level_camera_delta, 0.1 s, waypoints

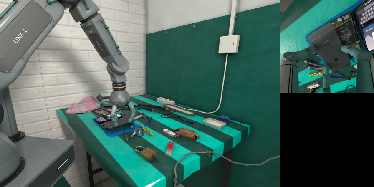R -94 279 649, 1 100 1, 41 -1 91, 73, tips 0 -43 146, 44 26 146, -37 17 146. Camera 1077, 0 22 97, 100 1 0

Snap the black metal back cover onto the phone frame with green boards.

R500502500500501500486t500504499i487493498m507501499
